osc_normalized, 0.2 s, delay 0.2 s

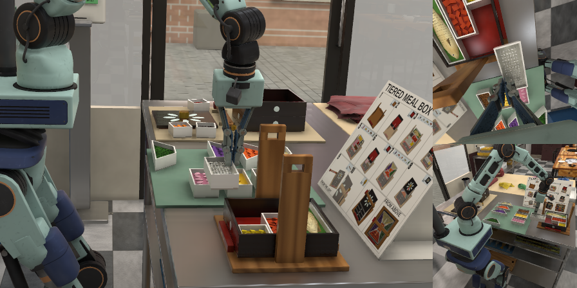R 440 -308 133, 1 16 -99, -100 -1 -1, 2. Base. Camera 201 -1730 578, 14 95 -28, 99 -13 5

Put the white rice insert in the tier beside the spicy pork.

[0.174, -0.193, -0.043, 0.000, 0.000, 0.000, 1.00, 0.000, 0.000, 0.000]
